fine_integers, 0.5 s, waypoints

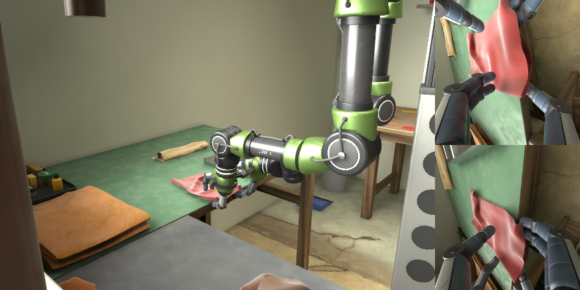R 452 3 22, 71 -6 -70, -70 6 -71, 41, tips 0 -29 146, 12 28 147, -12 28 147. L 477 104 22, 58 -41 -71, -58 40 -71, 40, tips 0 29 145, 12 -28 147, -12 -28 147. Base. Camera -74 1053 534, 46 -83 -30, -87 -48 -1
45198,298,2193,-16916,18418,-7740,4062,0,-2938,14556,1151,2834,14656,-1152,2835,14671,47697,10408,2192,-12140,23195,-9652,4026,0,2916,14545,1151,-2818,14656,-1152,-2821,14663,0,0,0

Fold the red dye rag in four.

44677,289,1756,-16878,18565,-7658,2291,0,-1985,14553,1152,1905,14654,-1152,1906,14669,47184,10786,1762,-12027,23234,-9689,2255,0,1967,14543,1151,-1886,14654,-1152,-1889,14661,-22,9,2
